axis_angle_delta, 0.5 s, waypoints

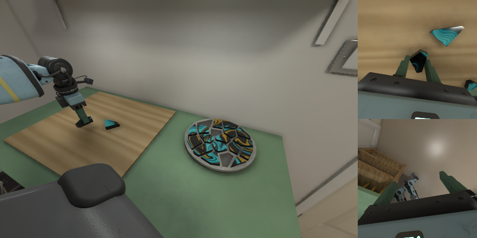R 306 -459 142, 0 0 -100, -50 -87 0, 110. L 298 665 68, 1 0 -100, -2 -100 0, 39. Base. Head 40 38. Camera 205 56 423, 60 51 -61, 64 -77 0

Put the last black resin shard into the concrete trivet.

right position: 0.0 0.0 0.0
left position: 7.2 -16.6 1.4; rotation: 0.03 0.33 0.94 1.0; gripper: 2.9
base: 0.0 0.0 0.0
